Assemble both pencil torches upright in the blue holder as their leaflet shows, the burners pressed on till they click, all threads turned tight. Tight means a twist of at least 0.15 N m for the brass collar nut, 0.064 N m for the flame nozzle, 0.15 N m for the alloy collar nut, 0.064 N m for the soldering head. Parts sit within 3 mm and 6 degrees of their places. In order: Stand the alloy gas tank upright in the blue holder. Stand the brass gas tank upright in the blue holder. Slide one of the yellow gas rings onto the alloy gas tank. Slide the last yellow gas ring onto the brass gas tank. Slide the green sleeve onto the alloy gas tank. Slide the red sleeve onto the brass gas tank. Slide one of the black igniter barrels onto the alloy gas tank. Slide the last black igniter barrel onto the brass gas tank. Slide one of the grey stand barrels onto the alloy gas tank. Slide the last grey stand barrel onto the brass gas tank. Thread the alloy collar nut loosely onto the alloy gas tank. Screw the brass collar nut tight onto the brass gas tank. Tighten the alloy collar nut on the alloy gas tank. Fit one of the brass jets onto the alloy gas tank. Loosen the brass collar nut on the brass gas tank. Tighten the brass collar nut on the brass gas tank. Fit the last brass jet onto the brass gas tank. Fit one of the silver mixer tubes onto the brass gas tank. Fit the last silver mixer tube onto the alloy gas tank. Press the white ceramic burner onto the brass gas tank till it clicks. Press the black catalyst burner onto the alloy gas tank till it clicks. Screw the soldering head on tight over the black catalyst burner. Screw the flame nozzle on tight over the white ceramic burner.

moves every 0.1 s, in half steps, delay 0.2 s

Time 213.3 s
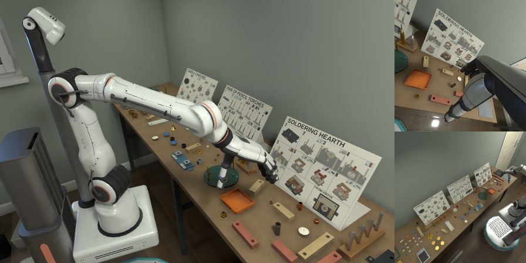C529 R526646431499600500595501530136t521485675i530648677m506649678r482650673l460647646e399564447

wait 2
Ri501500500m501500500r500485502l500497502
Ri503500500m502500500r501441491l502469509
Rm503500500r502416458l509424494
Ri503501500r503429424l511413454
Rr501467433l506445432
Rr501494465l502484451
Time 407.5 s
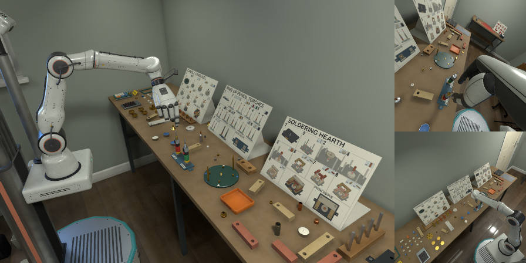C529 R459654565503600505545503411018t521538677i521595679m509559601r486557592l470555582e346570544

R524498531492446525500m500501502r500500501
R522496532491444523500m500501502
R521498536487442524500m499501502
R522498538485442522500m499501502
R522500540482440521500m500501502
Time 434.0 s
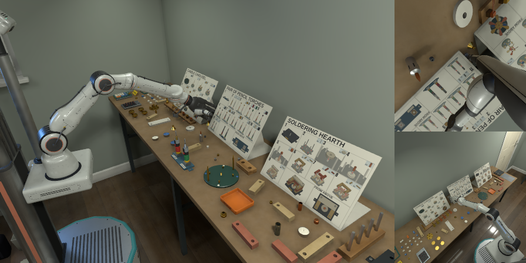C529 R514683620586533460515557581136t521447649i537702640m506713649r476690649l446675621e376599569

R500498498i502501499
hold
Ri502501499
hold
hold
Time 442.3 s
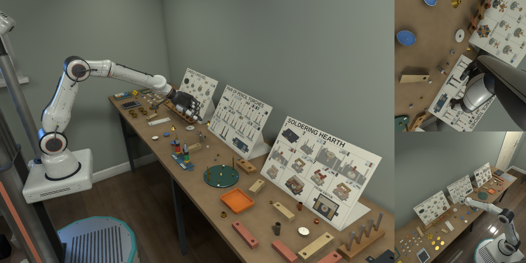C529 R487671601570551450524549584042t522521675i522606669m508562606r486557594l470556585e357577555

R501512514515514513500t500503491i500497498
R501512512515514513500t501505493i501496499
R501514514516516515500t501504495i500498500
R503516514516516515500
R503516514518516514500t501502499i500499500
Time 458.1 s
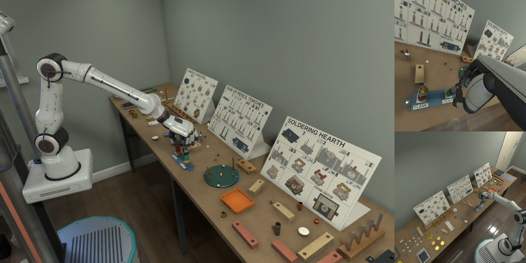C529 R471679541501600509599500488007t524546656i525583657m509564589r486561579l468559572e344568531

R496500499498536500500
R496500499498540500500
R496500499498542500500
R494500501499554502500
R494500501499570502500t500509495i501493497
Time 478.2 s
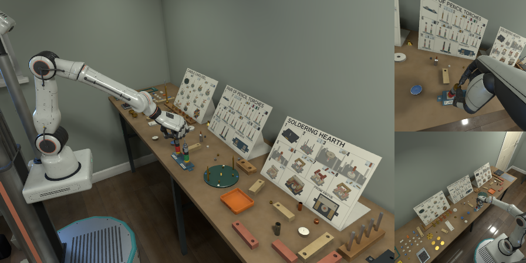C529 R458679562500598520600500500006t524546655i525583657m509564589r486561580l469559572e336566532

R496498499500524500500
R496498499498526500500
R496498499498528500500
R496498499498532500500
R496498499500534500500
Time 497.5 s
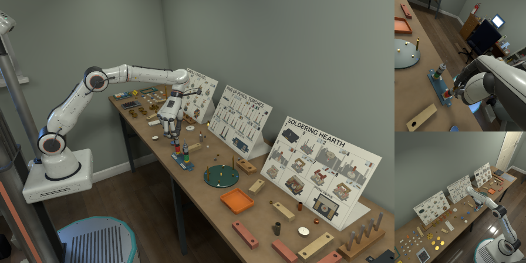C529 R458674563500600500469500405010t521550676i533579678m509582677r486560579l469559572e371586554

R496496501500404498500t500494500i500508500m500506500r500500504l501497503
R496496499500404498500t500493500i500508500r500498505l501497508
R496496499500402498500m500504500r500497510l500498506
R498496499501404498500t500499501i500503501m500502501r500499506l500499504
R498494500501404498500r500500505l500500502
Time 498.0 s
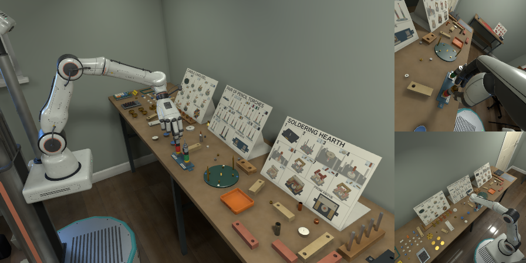C529 R457674563499600499557500418025t521542676i533588677m509589677r486558585l469556578e348571545

R498494499501406498500r500500503l501500502
R500494498501426498500l501500502
R500496498501444498500r500500503l501500502
R500498498501452498500r500500503l500500503
R499496496503458497500
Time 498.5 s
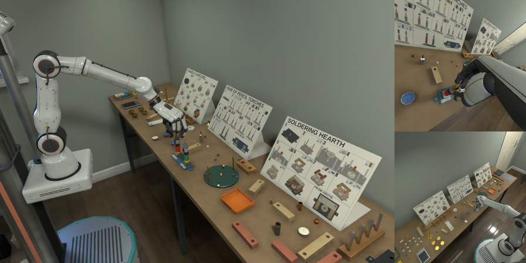C529 R457674563499600499597501476026t521543677i533589678m509590678r486558591l470556581e336566537

R501496496501462498500r500499501l500500502
R501496498501464498500
R500496498502466500500l501500501
R499496496502468500500
R501496498502468500500
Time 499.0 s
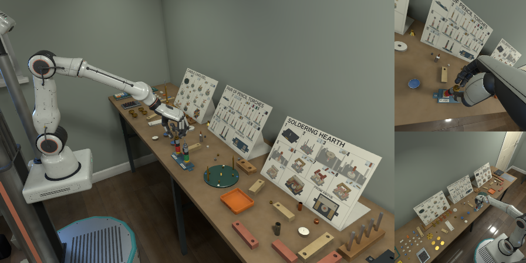C529 R458674564500600499599500514026t521543677i533589678m509590678r486557594l469556584e334565534

R502498500502466500500
R500498500502464500500
R500498500500460500500
R500498500502460500500
R500496500502456501500
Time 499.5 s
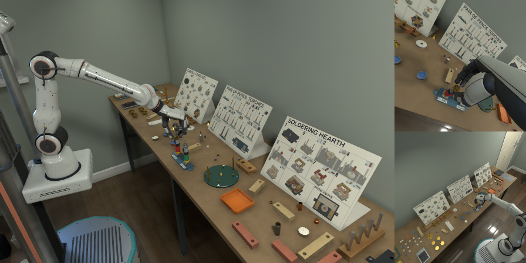C529 R458674564500600499587500549026t521543677i533589678m509590678r486557594l470556584e338566532

R500498500502446501500
R502498500502438500500
R502498500500430500500
R500498502500420502500
R499500502501410504500
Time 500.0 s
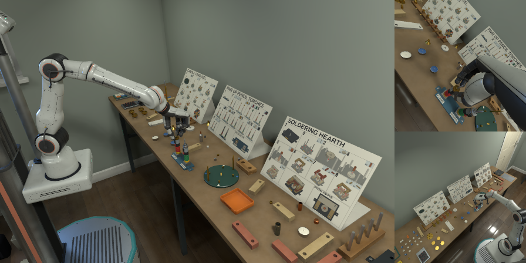C529 R458674564501600499556500583026t521543677i533589678m509590678r486557594l470556584e346568531

R500502500501406504500
R500502500501406504500
R498502500501408504500
R498502500499418504500
R498502500499440504500
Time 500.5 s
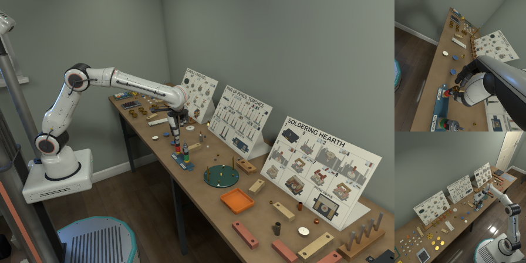C529 R458674564502600500474501596026t521543677i533589678m509590678r486557594l470556584e369580531

R498502500499464504500
R498500500499484504500
hold
hold
R498498500500500500500
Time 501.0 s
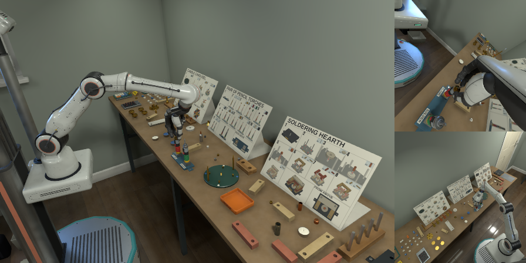C529 R458675564500600500438500578026t521543677i533589678m509590678r486557594l470556584e381591534

hold
hold
Rt501504500i500496500m500497500
Rt501507500i500494500m500495500
Ri500493500m500495500
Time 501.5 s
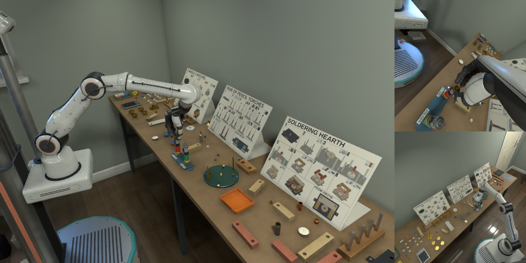C529 R458675565500600500438500578024t521543677i533589679m509589678r486557594l470556584e381591534

Rt500503500i500493500m500495500
Rt500500499i500498499m500495500
Rm500495500
Rm500494500
Rt500506499i500496499m500499499
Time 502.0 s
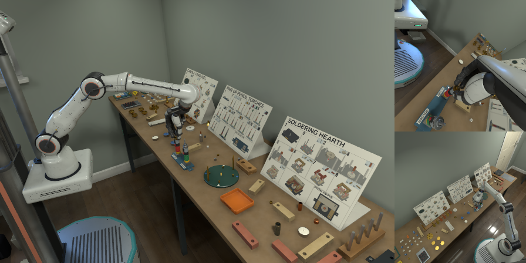C529 R458675565500600500438500578016t521545677i534583678m509581678r486557594l470556584e381591534

Rt501511498i499494499m500499498r500500497l500500498
Rt501509498i499495499r500500496l500500496
R498500499500502500500t501508498m500498499r500500496
R500500498500516500500i499495499r500500496l501501496
R500500498500534500500r500500496l501501497
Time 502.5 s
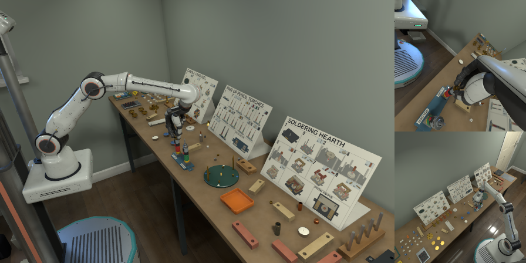C529 R458674565500600500438500579013t521547677i534582678m509581677r486557590l470556581e381591534

R498500499500556500500r500500496l501501497
R498500499502574500500m500497499r499501497l500501497
R500500498501586498500
R500500498501590496500r499502498
R497500497501592496500
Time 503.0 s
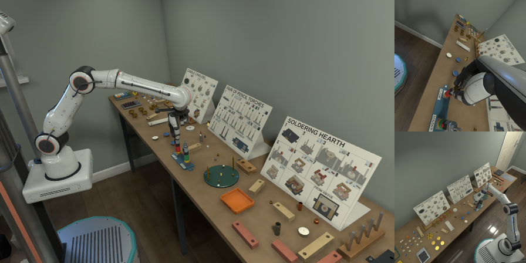C529 R458675564498600499490501599012t520548676i534581678m509581678r486557585l470558576e369580531

R497500497503592495500
R497500497503582495500
R497500497501574496500
R497500497499566496500
R496500499499554496500
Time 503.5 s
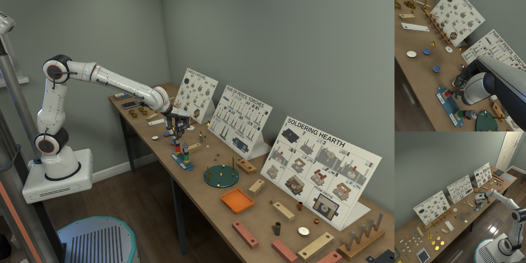C529 R458675564498600500560501580011t521548676i534580678m509581678r486559584l470558576e350570531

R496502499499546496500
R496502499500544498500
R496502499500540498500
R498502499498536499500
R498502500498534499500
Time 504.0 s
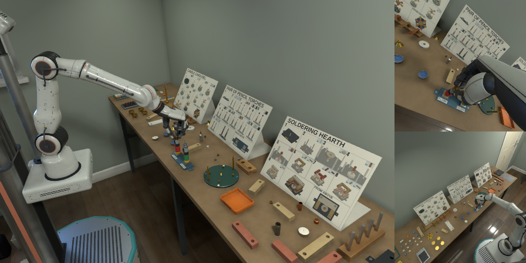C529 R458675563499600501592500540011t521549676i534580678m509581678r486559584l470558576e337566533

R498502500500532500500
R498502499500532500500
R498502499498534500500
R496502501498536500500
R498502500500538498500
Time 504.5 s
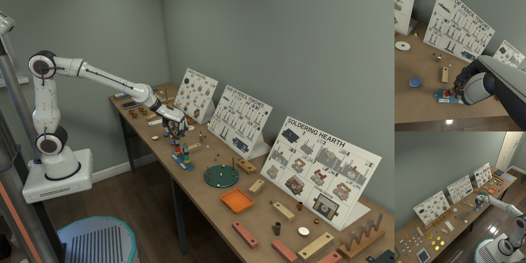C529 R458674563499600501599500512010t521549676i534580678m509581678r486559584l470558576e335565534

R498502499500538498500
R498504499498546500500
R498504499499558502500
R498504499498568500500
R496504499498578500500
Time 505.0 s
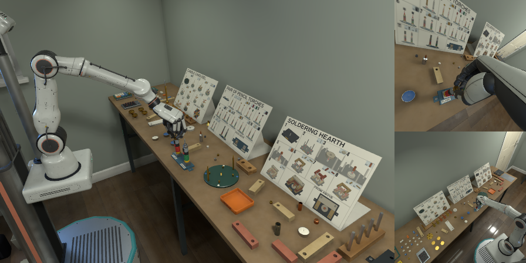C529 R458674563500600501594500466010t521549676i534580678m509581678r486559584l470558576e336566537

R496504499499588502500
R498504500499592502500
R498504500499592502500
R498504500499590504500
R497506503499592504500t501506499
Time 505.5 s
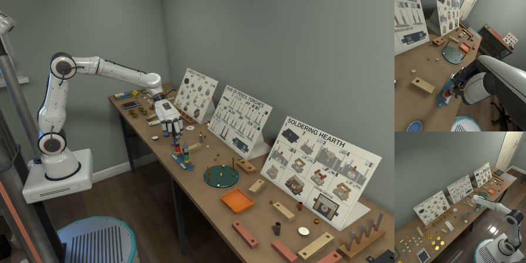C529 R457674563502600501541500409009t521549676i533579678m509581678r486559584l470558576e352572547

R499506502501592504500t501507499r500501499l500500499
R499506502500590502500t501508498i499497498m500497498r500502497l500501498
R498506500501586504500
R498506500501580504500t502508498i499496499m500495498r500501497l500501498
R498506500502560501500
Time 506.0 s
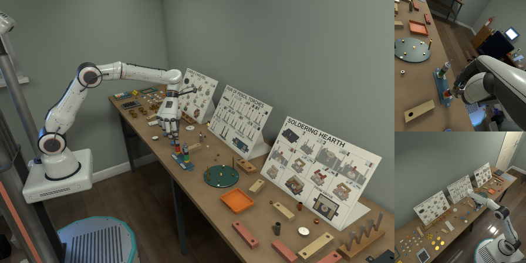C529 R457674564501600499457500410008t520551676i533579677m509581677r486560582l469559574e373589555

R498506500502540501500
R498506499502520501500
hold
hold
R498502499500484502500t502507498i500498499m499497499r500501499l500500499
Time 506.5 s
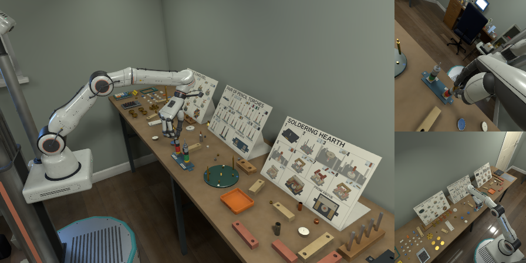C529 R457674564501600500430501428007t520551676i533578678m509580678r486560580l469559573e380596554

R498498499500464502500t501503500i500499500m500499500l500500499
R496498499500442500500t500499500i500501500m500501500r500499500l500500501
R497498497500424500500m501502500r500499501l500500501
R497498497500414498500t499498500i500502500m500503500
R498498499500410498500t499498500i500502500m500503500
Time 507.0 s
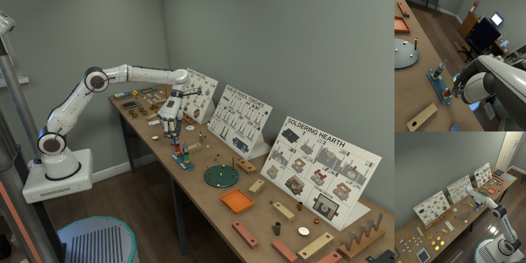C529 R457674563499600500465500406010t521549677i533579678m509581678r486560580l468559573e372587555

R496496499500410498500t499495500i500506500m500506500r500500501l501499501
R498496499500408498500t500492500i500509500m500507500r500497504l502498504
R498496499500408498500r500498509l501499503
R498494499499410496500t501498500l501498507
R498494499501410496500t500502500r500500504
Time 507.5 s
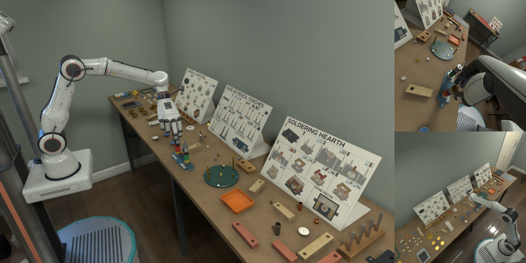C529 R457674563498600500548501412026t521541677i533588678m509589678r486557585l469557576e351572547

R500496498501412498500t500502500r500500503l500500504
R500496500501422498500r500500503l501500502
R500496500501432498500l501500503
R498494499503440497500r500500503
R500496498503450497500
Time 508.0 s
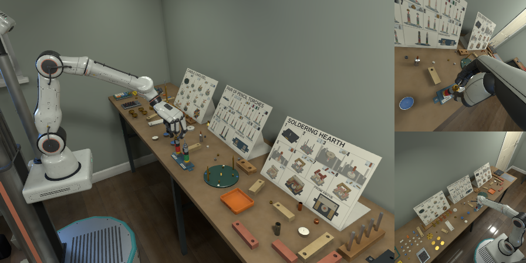C529 R458674563498600499596501472025t521543677i533589678m509589678r486558592l470556583e337566537

R501494498503460495500l500499501
R500496498501464498500
R500496498502466500500
R502496500502466500500
R501496498502468500500
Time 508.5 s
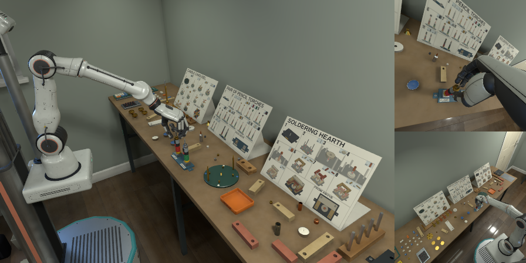C529 R457674563499600499599501512025t521543677i533589678m509589678r486557594l470555585e334565534

R500498498502466500500
R500498500502466500500
R500498500502466500500
R500498500502462500500
R502496500502456500500
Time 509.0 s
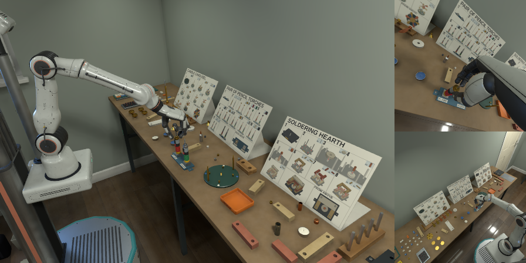C529 R458674564500600499592501540025t521543677i533589678m509589678r486557594l470555585e336566533

R502496500502454500500
R500498500502448500500
R498500500502438501500
R500498502502430501500
R502498500500420502500
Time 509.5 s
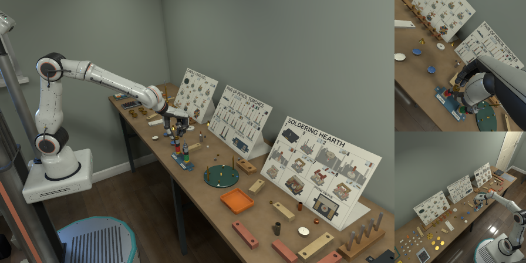C529 R458674564501600499559500580025t521543677i533589678m509589678r486557594l470555585e347569531

R500500500500414502500
R500502500501410504500
R498502500499410504500
R498502500499416504500
R498502500499422504500
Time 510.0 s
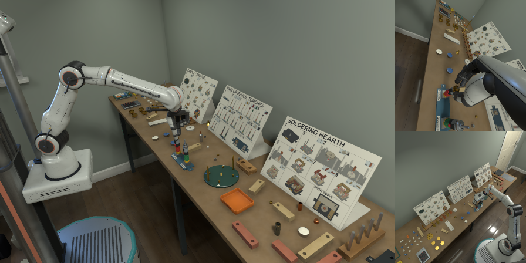C529 R458674564502600500482501598025t521543677i533589678m509589678r486557594l470555585e369580531

R498502500499440504500
R498502500499460504500
R498502500499480504500
hold
hold
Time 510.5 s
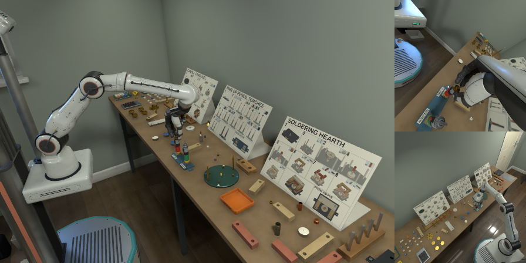C529 R458675564501600501438500579025t521543677i533589678m509589678r486557594l470555585e380590534

R498498499
Rt500503500i500498500m500498500
Rt500505500i500496500m500495500
Rt500505500i500496500
Rt500505500i500495500m500495500
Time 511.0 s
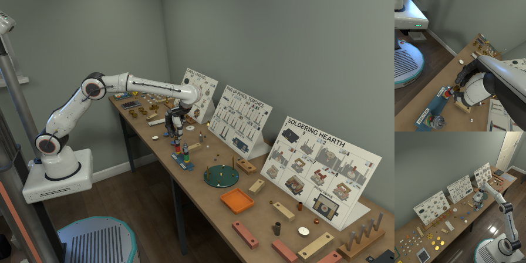C529 R458675564500600500438500578021t521545677i533588678m509588678r486557594l470555585e382592534

Rt501500500i500495500m500495500
Rt500502500i500499500m500499500
Rt501506498i500499499m499499499r500500499l501501499
Rt501512497i499499499m499499499r500500496l501501496
R498498500500502498500i499497499m500497498
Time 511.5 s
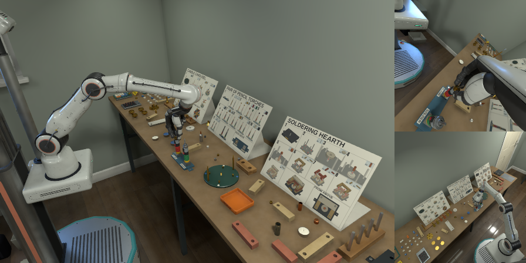C529 R458675564500600500438500578017t521546677i534584678m509584678r486557594l470555585e382592534

R498498500500516498500i499495498m500496498r500500496l501501496
R498500499500532500500r500500496l501501496
R499500496500554500500t500505499i500496499m500497500r499500496
R500498498502574500500t501505499m500498500r499501496l500500497
R498498499501586498500l500501497
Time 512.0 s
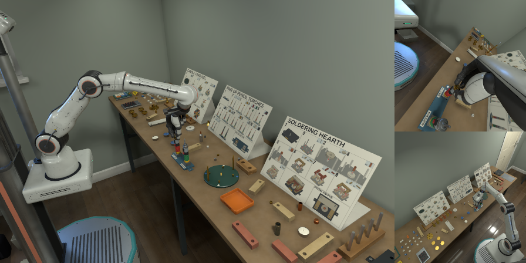C529 R458675564500600499452500588013t521549676i534584677m509583677r486557588l470557579e379589533

R498498499501590496500
R498498499501590496500t502506498r500502499l500500499
R497498497501590496500
R497498497501584496500
R495498497501576496500
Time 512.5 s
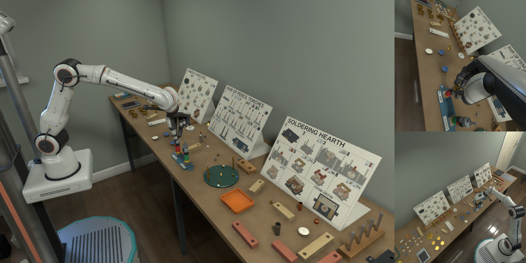C529 R458675564498600499531502595013t520549676i534584678m509583678r486559584l469558576e360574530

R495498497501566496500
R496498499499554496500
R498500499499548496500m500498499
R498500499499544496500
R498500500498540499500i499498499m500498499
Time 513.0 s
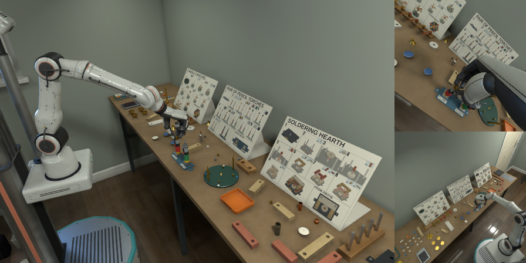C529 R458675563499600500584501554011t521551676i534583678m509582678r486560584l469557576e340566532

R498500500498536499500
R498500500500532498500
R498500499500532498500
R498502499498532499500
R498502500498532500500t501505499r500500499l501501500
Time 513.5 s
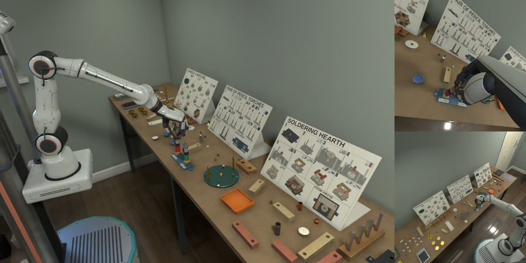C529 R458675563500600501598500522009t521552675i533582677m509582677r486560584l469557576e335565533

R498502499498534500500t501506499i500498500m500498499r500501497l500501498
R498502499498538500500
R498502499500540500500r499501497l500501498
R498502499498544500500
R498504499498556500500t501506498i499497499m500497499r500501498l500501499
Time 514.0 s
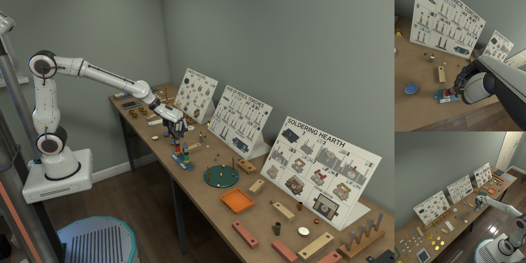C529 R458675563500600501599500488008t521553676i534582677m509582677r486560581l469559574e335565535

R498504499498568500500
R498504499498578500500
R498504499499586502500
R498504499499590502500
R498504499499592502500
